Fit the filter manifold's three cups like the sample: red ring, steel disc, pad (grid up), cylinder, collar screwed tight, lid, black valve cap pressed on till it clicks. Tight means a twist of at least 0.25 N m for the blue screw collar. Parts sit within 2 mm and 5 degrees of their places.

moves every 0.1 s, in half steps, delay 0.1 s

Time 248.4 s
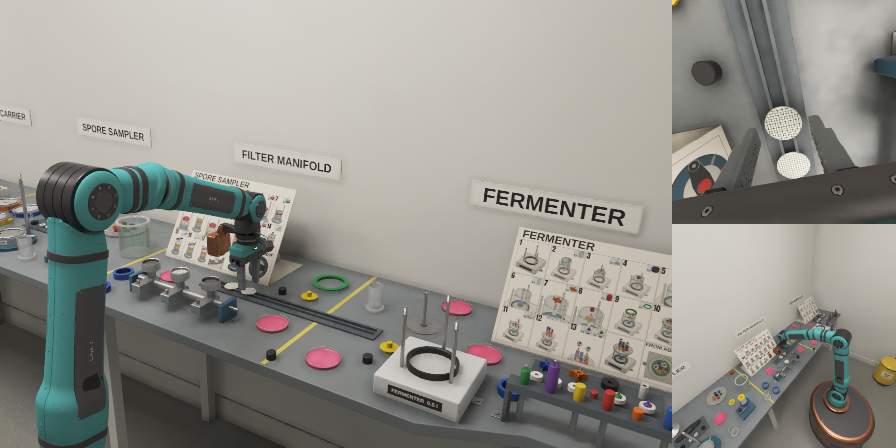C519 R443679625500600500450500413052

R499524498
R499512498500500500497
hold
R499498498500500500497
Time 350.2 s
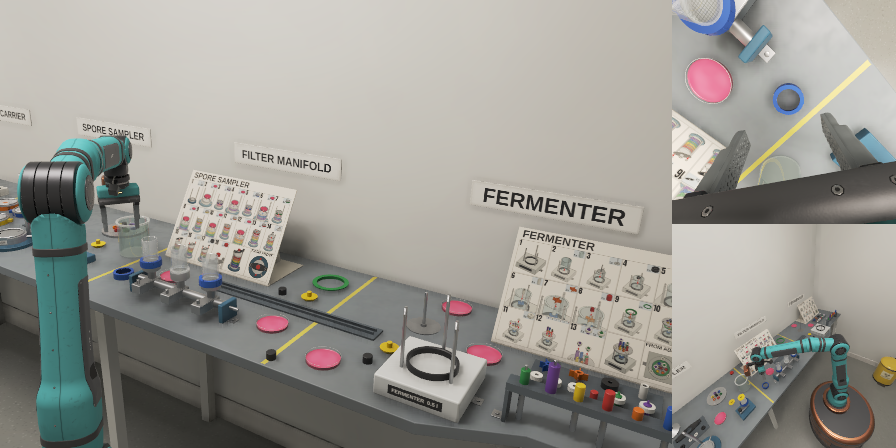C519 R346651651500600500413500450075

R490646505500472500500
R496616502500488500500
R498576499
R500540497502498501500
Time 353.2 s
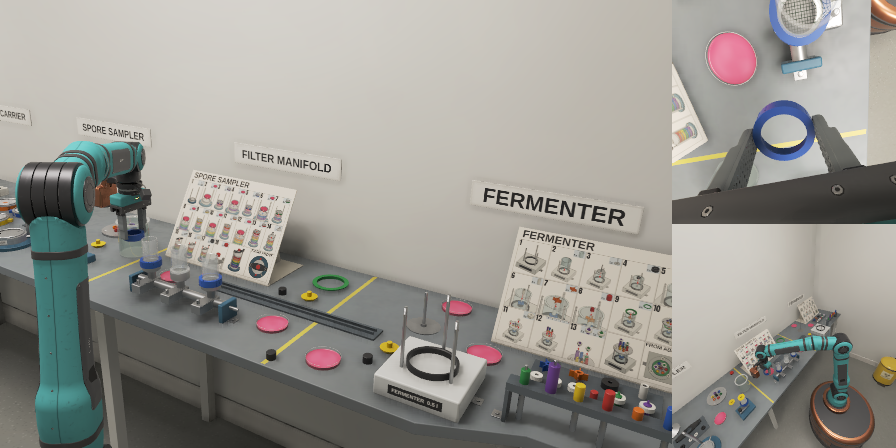C519 R359649645499600500459500409058

R610410416499380498500
R609428406500376498500
R606448400498376498500
R605464399500376498500
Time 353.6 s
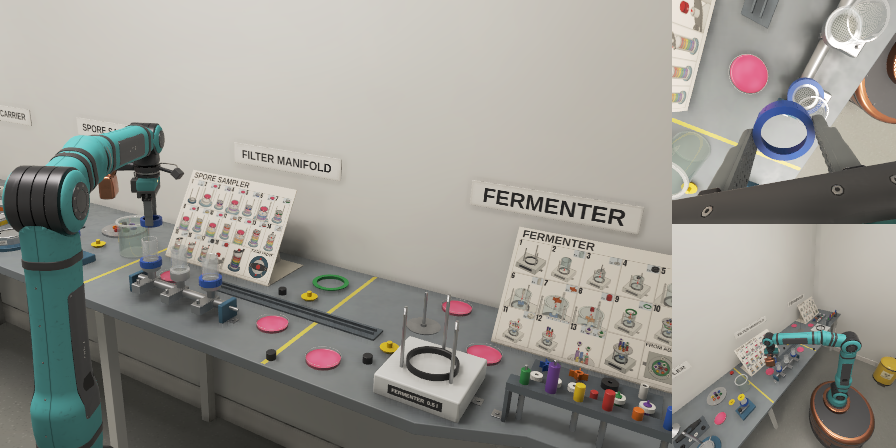C519 R376634632499600500524500403058

R602490399499378497500
R597518405499382497500
R582542419500402497500
R558556442499430499500
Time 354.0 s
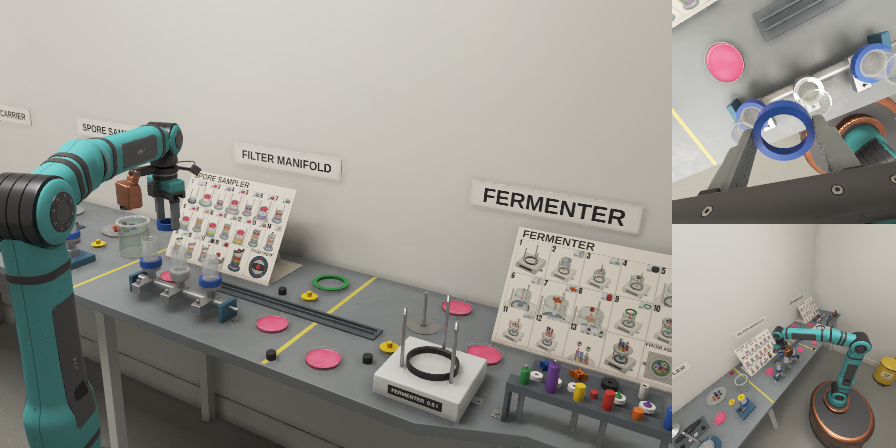C519 R390632618499600500574501432058

R533550466499460498500
R515534485
hold
hold
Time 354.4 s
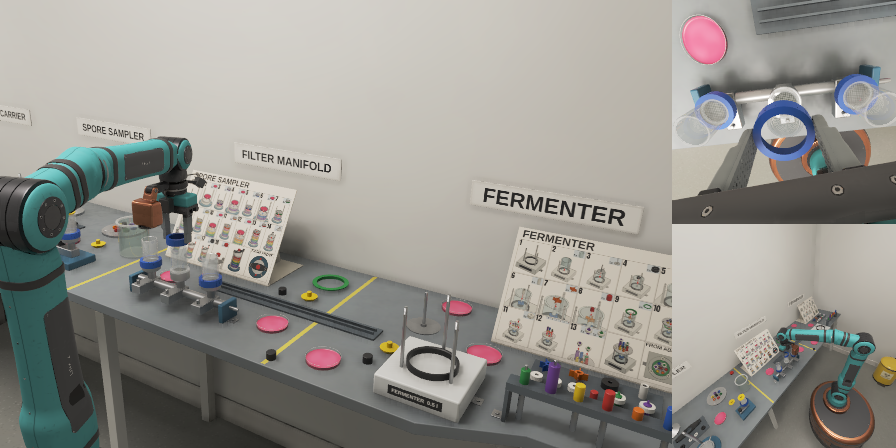C519 R398641611500600500591500459058

hold
hold
R499510498
R499524498
R499542498
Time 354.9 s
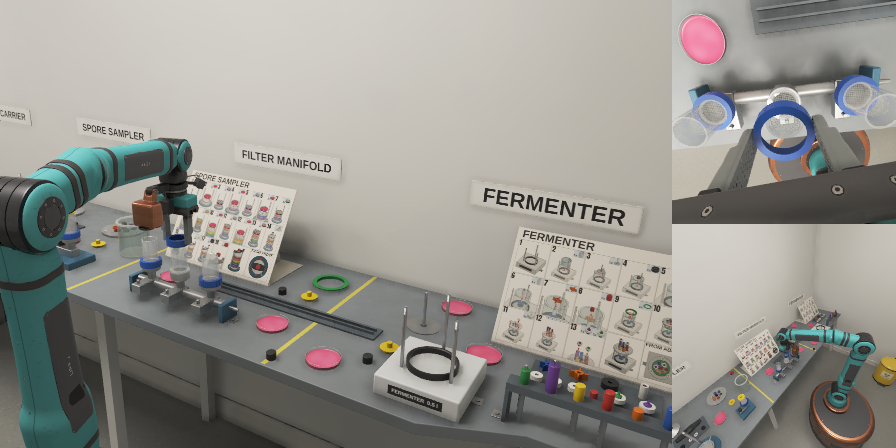C519 R398642611500600500591500459058

R501554497
R500566496
R500572496
R498568496
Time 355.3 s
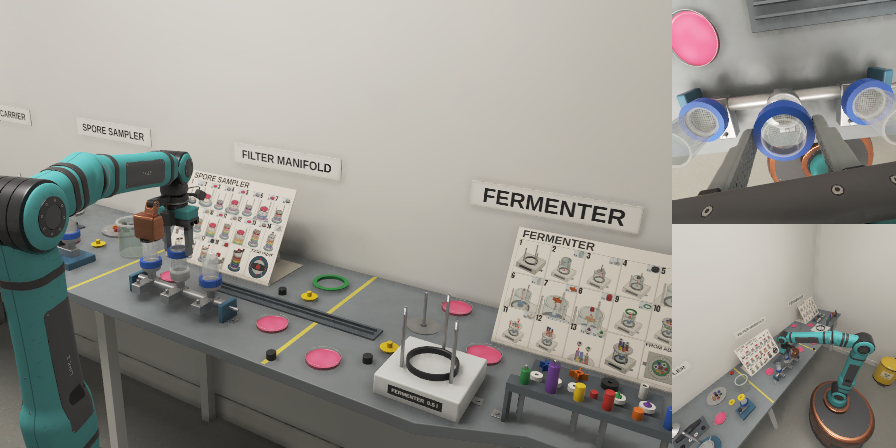C519 R398651611500600500591500459058

R499556498
R499542498
R499530498500508500500
R499518498500546500500
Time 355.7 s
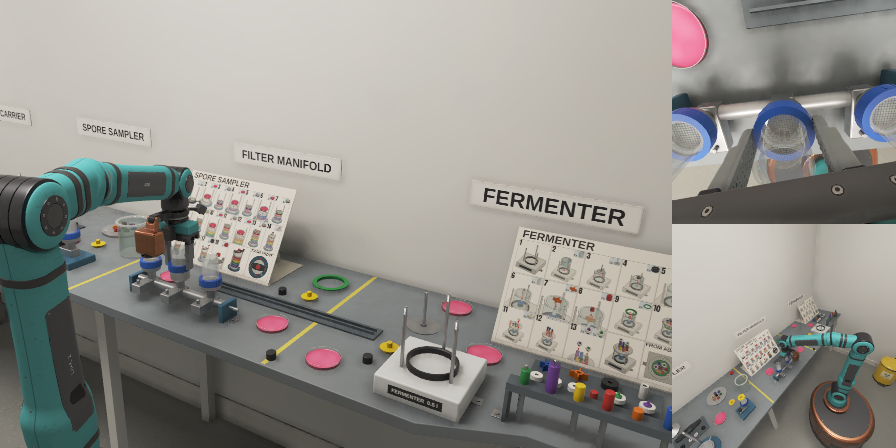C519 R398660611500600500591500459058

R499508498500590500500
R499502498500626500500
R499502498500642500500
R500502497500646500500
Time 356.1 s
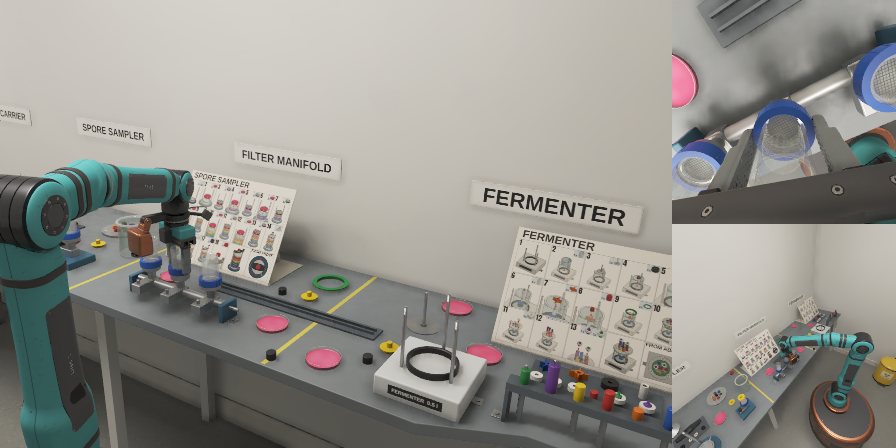C519 R398661611500600499563500423058

R499502497502648501500
R501502498502648501500
R500502498500648500500
R500502498500648500500
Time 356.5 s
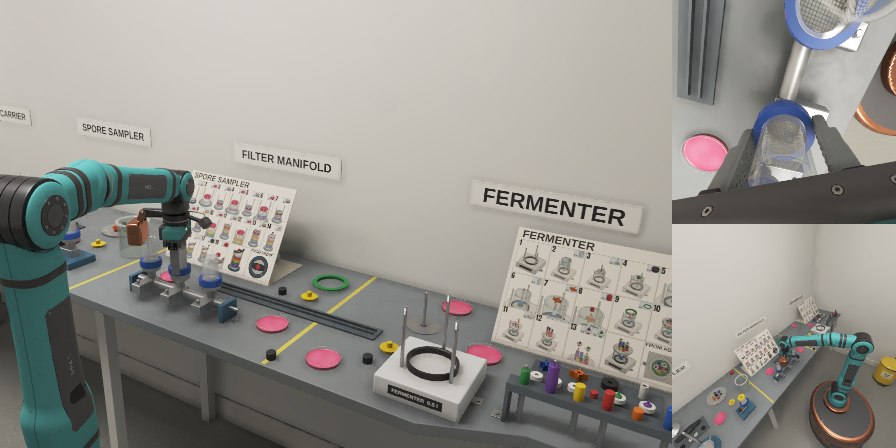C519 R398661611500600500488500401058

R500502498500650500500
R499502498502650499500
R500502497502650499500
R500502497500648500500
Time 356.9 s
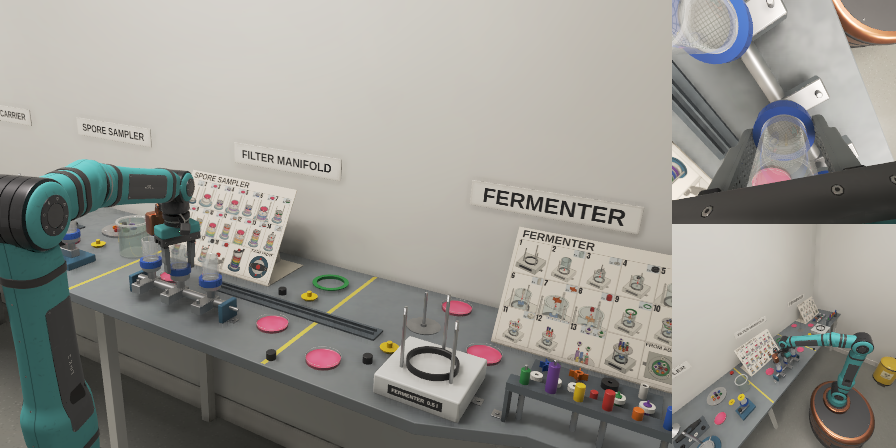C519 R398662611499600500426499433058

R499502497500648500500
R499502497500648500500
R501502496500648500500
R500502496500650500500
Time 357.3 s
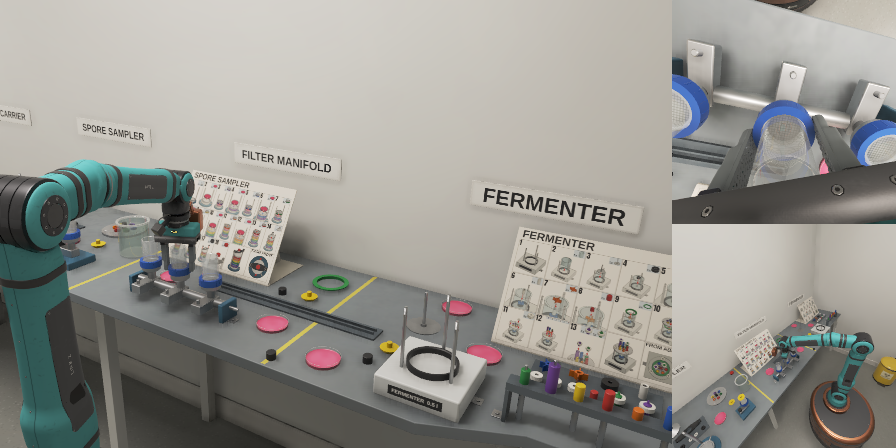C519 R398662611500600500402499518058

R499502496500650500500
R498502496500650500500
R499502496500648500500
R500502497500648500500
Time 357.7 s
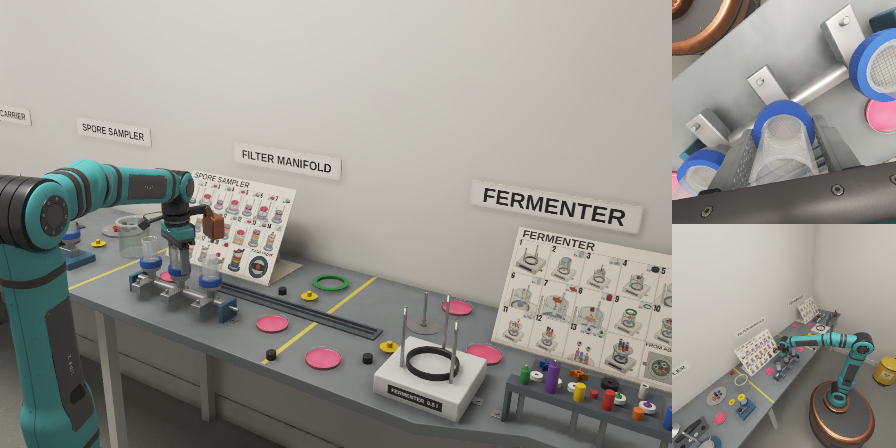C519 R398662611500600500446500584058

R499502497500648500500
R499502498500648500500
R498502498500650500500
R498502498500650500500
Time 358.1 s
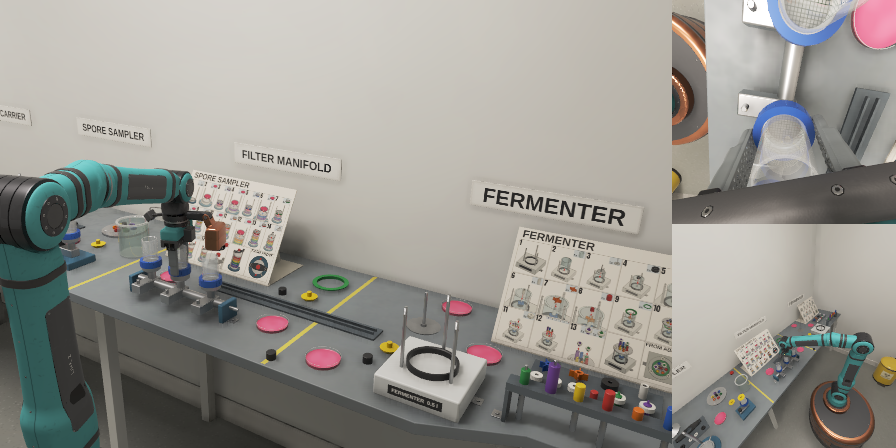C519 R398662611500600500524500597058

R499502498500650500500
R499502498500648500500
R499502499500648500500
R500502497500628500500
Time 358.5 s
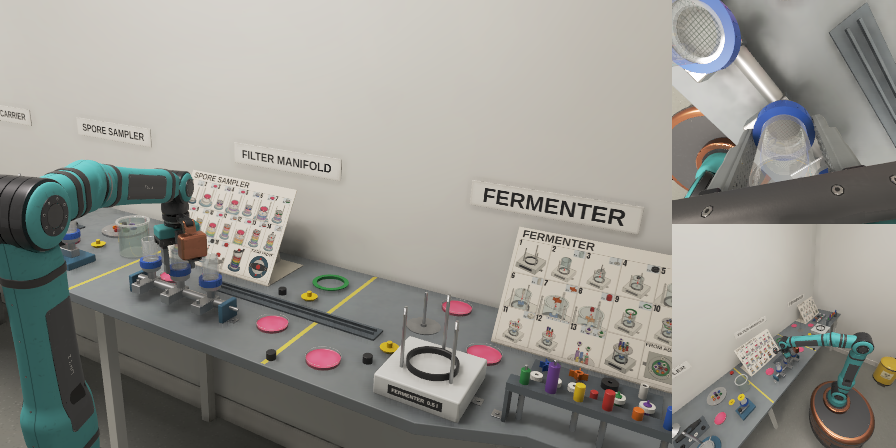C519 R398662611500600500587500549058

R499500497500586500500
hold
hold
hold
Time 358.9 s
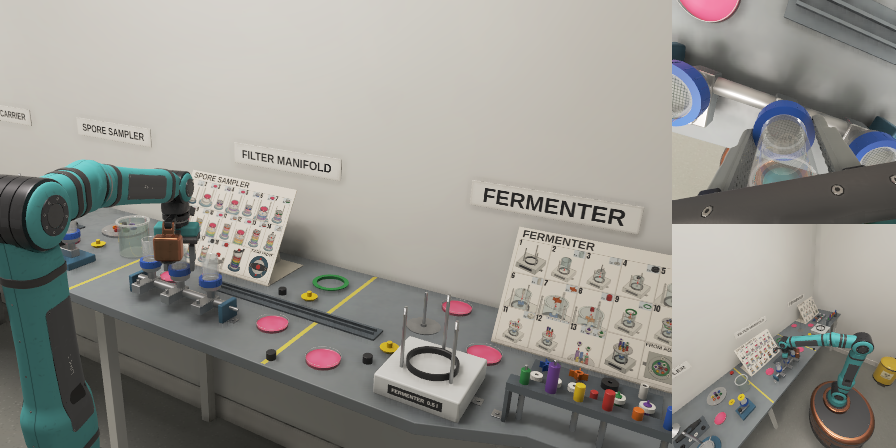C519 R398662611500600500600500504058

hold
R498500498500500500512
hold
hold
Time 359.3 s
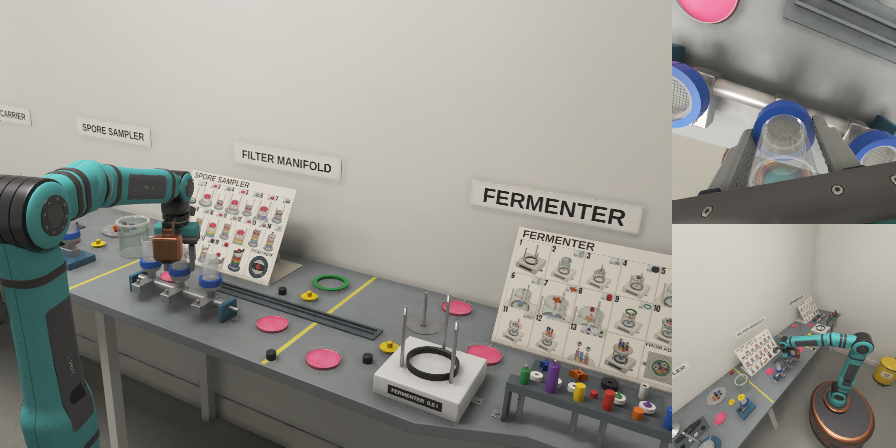C519 R398662611500600500600500503068

hold
R500498498500496500500
R500498498500460500500
R500496498500416500500
R500496498500376500500
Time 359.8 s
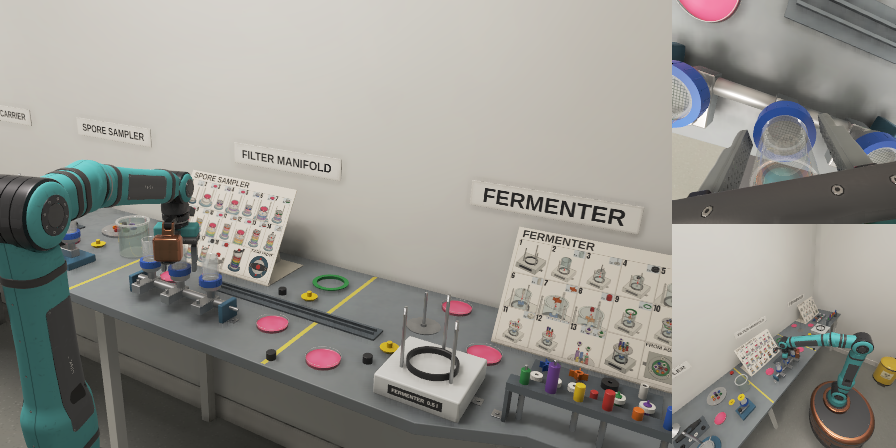C519 R398662611500600499600500507070

R500496498500358500500
R499496497500354500500
R499496497500352500500
R500496497500352500500
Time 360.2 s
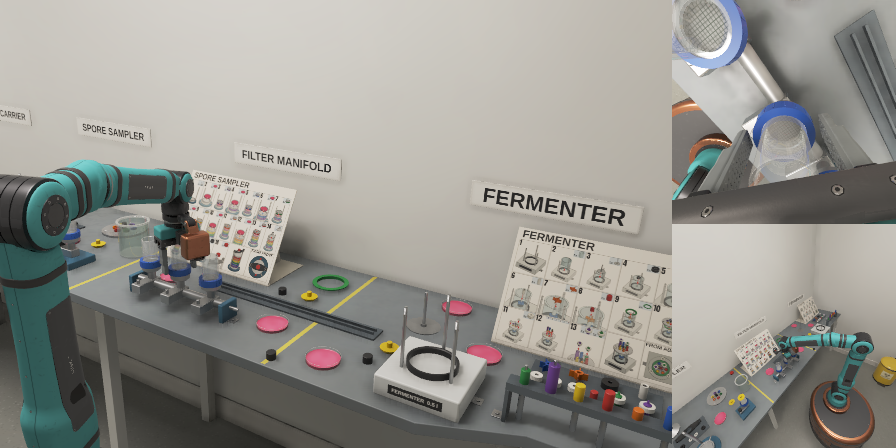C519 R398662611500600499571500571070

R501496497500352500500
R499496498500354500500
R500496498502354500500
R500496498502352500500
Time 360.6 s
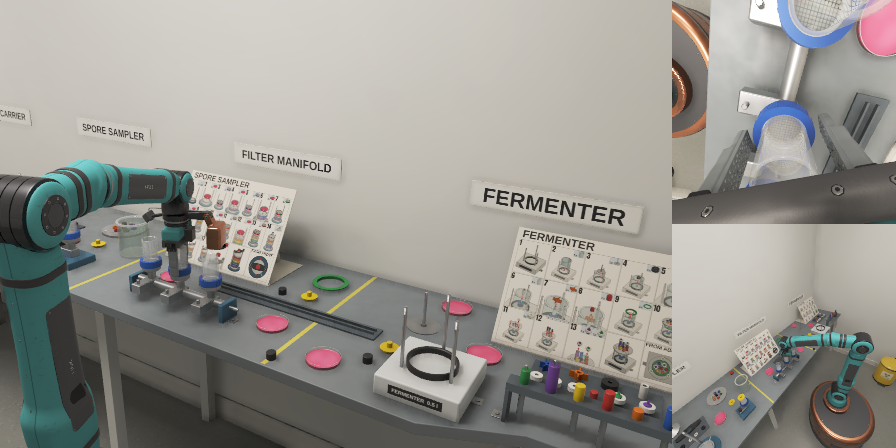C519 R398662611500600499507501600070

R501496496502352500500
R499496497500352500500
R500496497500352500500
R499496499500352500500
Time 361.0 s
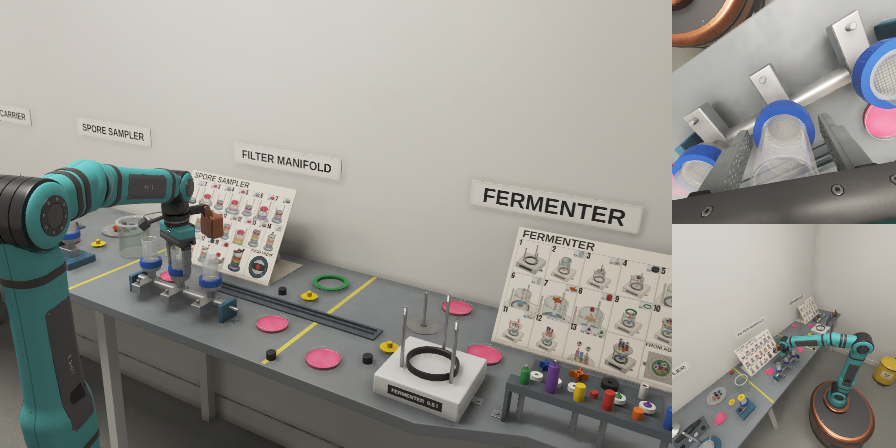C519 R398662611500600500425500567070

R501496497500352500500
R499496498500354500500
R500496498500354500500
R500498498500354500500
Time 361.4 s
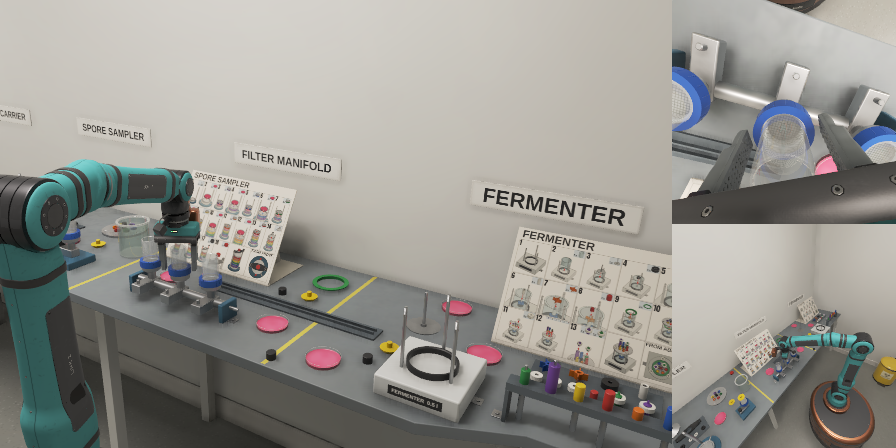C519 R398661611500600500400500491070

R499498498499352502500
R499498497499352502500
R500498497500352500500
R500498497500352500500
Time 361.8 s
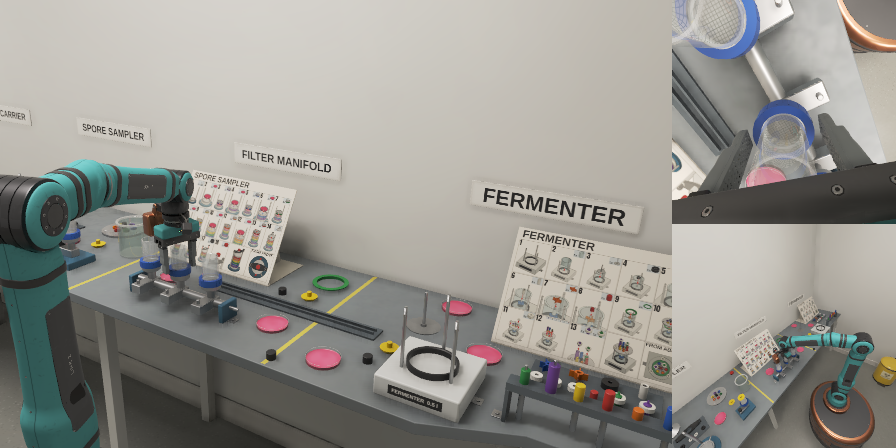C519 R398661611500600500438500422070

R501498497500352500500
R499496498500352500500
R500498498500354500500
R498496498500354500500
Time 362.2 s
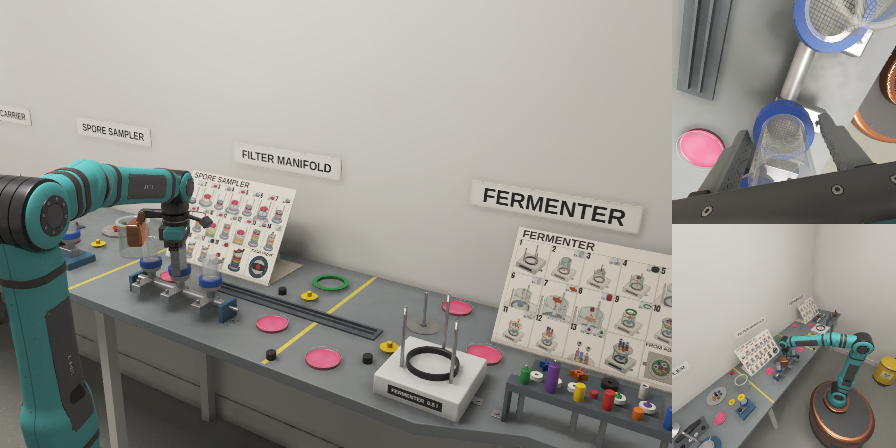C519 R398661611500600500505500400070

R499498497498354499500
R499498497498370499500
R500498497499410499500
R500498497500454500460
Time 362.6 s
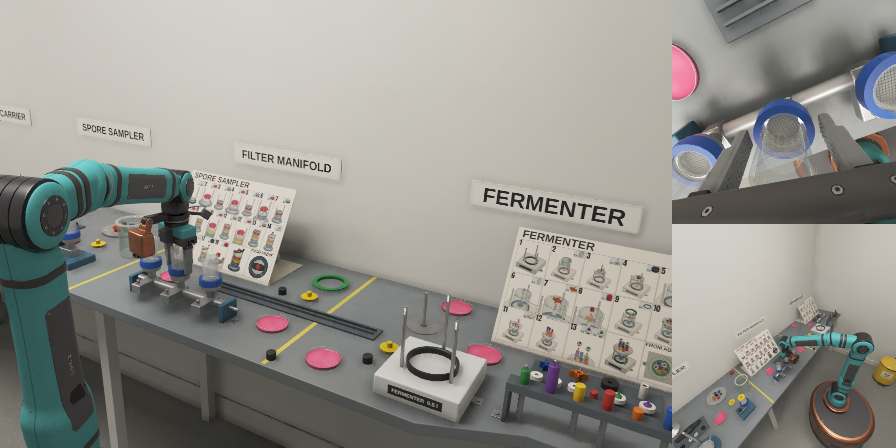C519 R398661611500600500581500441070

R499498498500484500460
R499498498500498500490
R499498498500500500490
R499498498500518500490
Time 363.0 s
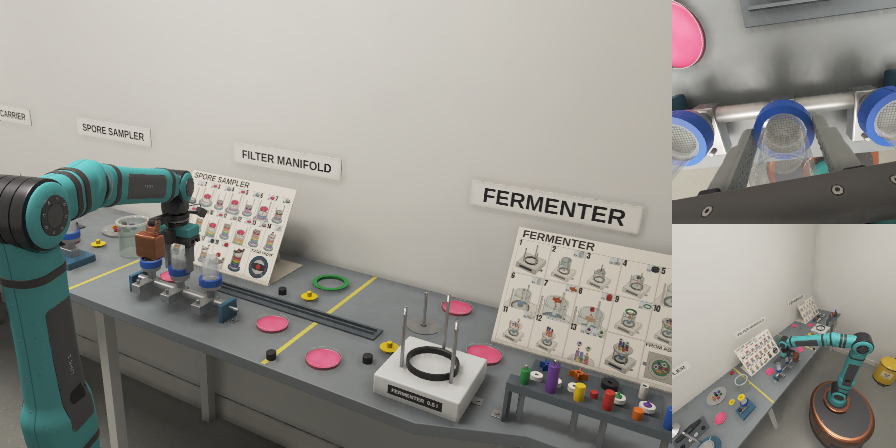C519 R398661611500600500591500459059

R499498498500558500500
R499498498500602500500
R499498498500632500500
R500498497500644500500
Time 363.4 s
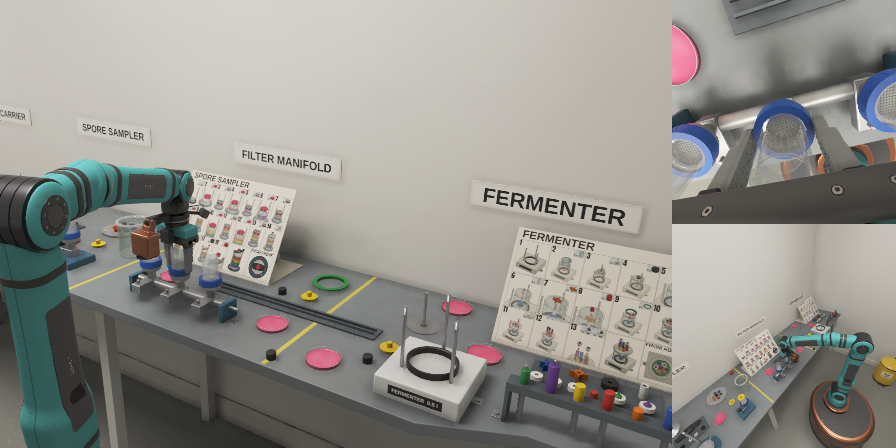C519 R398661611500600499579500439059

R500498497500646500500
R499498497500648500500
R501498498500648500500
R500498498500648500500
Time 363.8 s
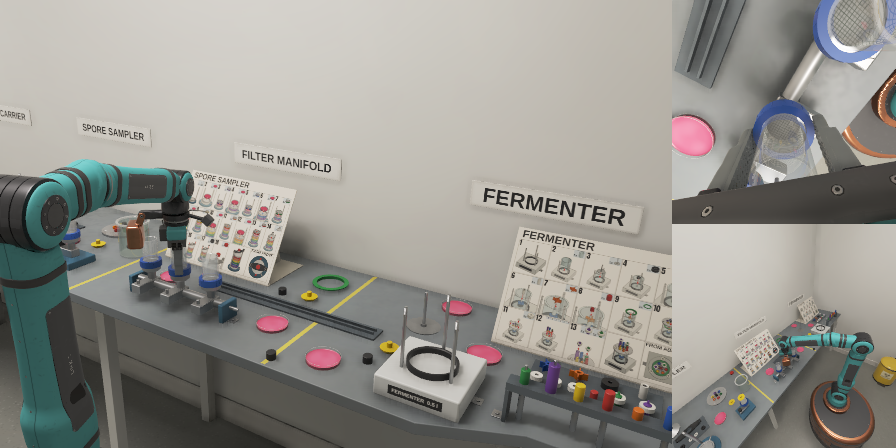C519 R398661611500600499512500401059

R500498498500648500500
R499498498500648500500
R501498497502648499500
R500498497502648499500
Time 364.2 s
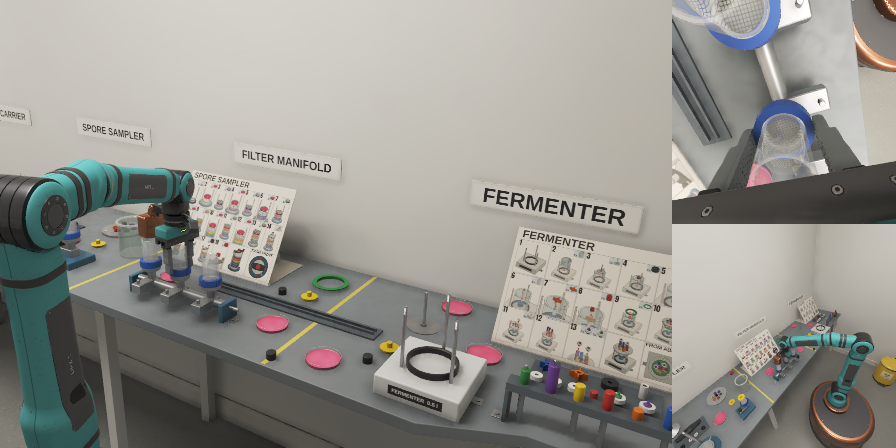C519 R398661611500600500435499424059

R500498497500648500500
R499498497500648500500
R499498496500646500500
R500498496500646500500
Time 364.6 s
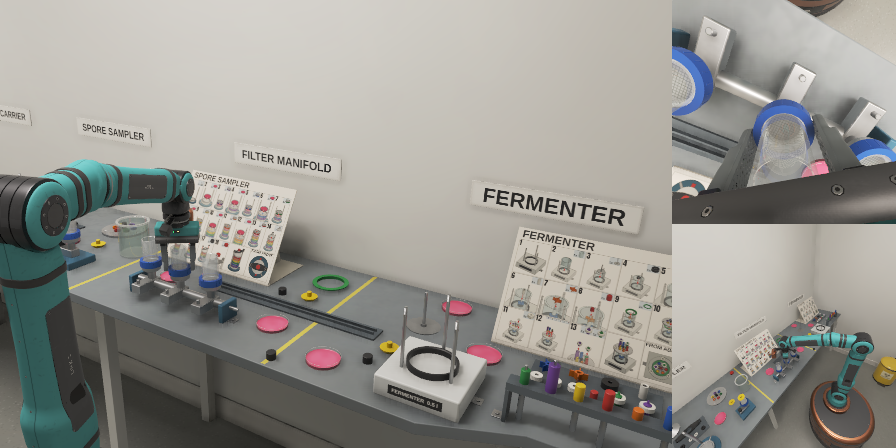C519 R398662611500600500400500495059

R499498496500646500500
R499498496500648500500
R498498497500648500500
R499498496500648500500
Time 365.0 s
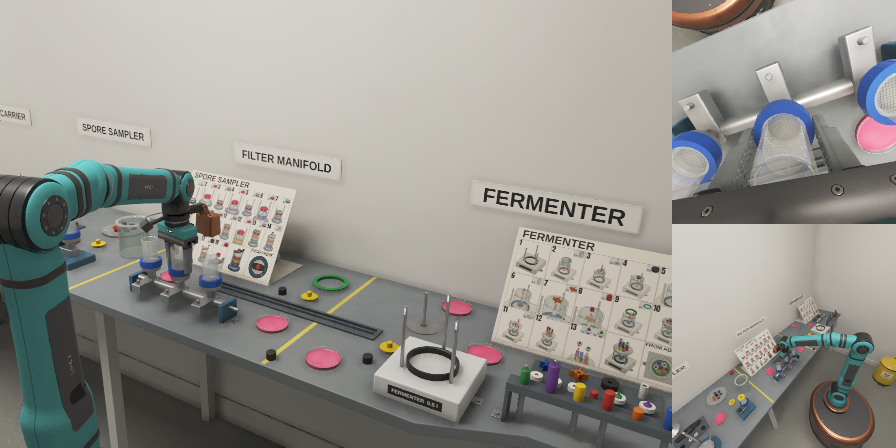C519 R398662611500600500427500569059

R500498497500648500500
R499498497500648500500
R498498498500648500500
R498498498500648500500
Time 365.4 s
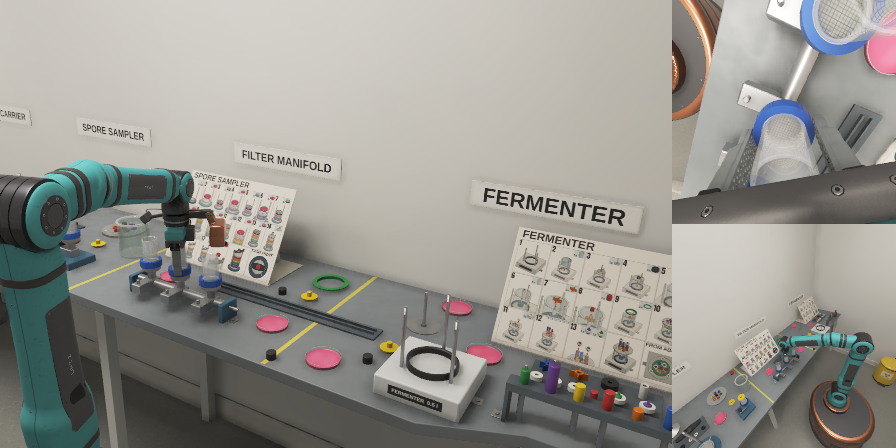C519 R398662611500600500490500600059

R500498498500648500500
R499498498500648500500
R499498498500648500500
R499498499500646500500
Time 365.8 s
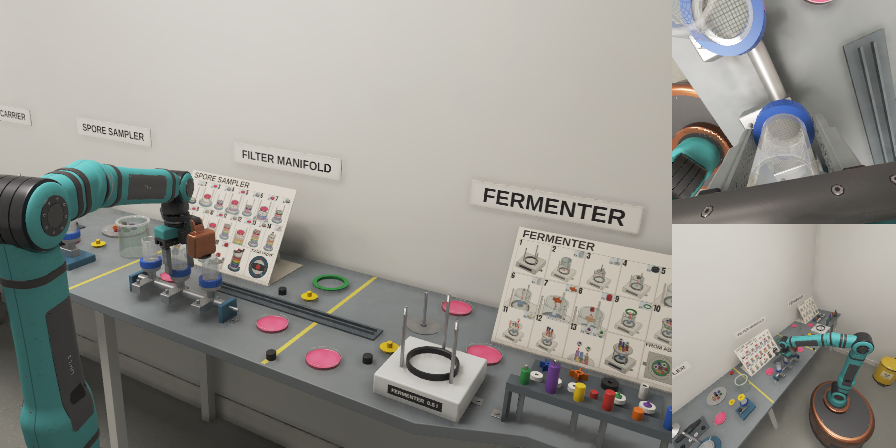C519 R398662611500600500573500568059

R499498497500614500500
R499498497500570500500
hold
hold
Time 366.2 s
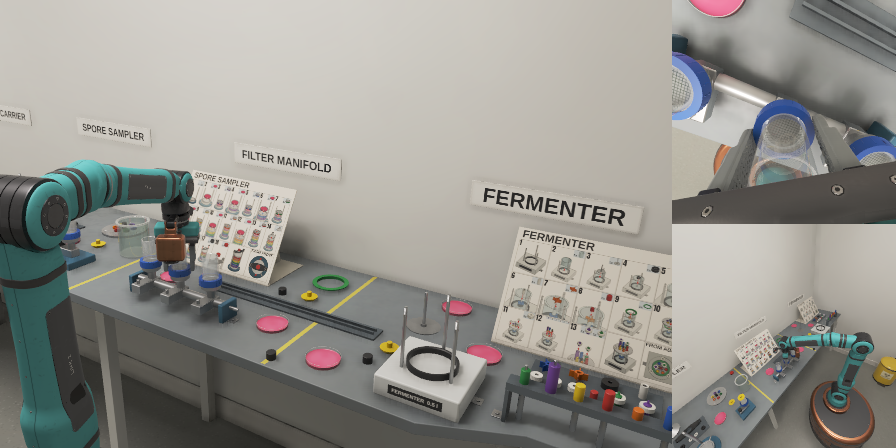C519 R398662611500600500600500507059

hold
hold
R500498498500500500511
hold
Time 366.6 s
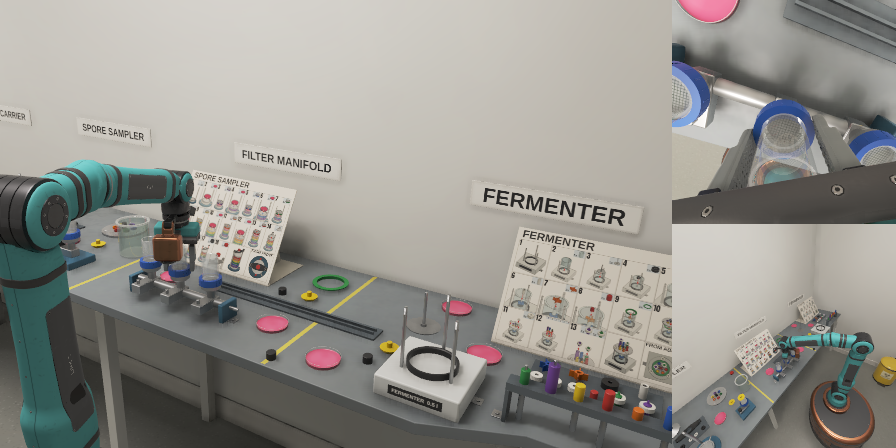C519 R398662611500600500600500504059

hold
hold
R498496498500488500500
R498496498500446500500
R498496498500402500500
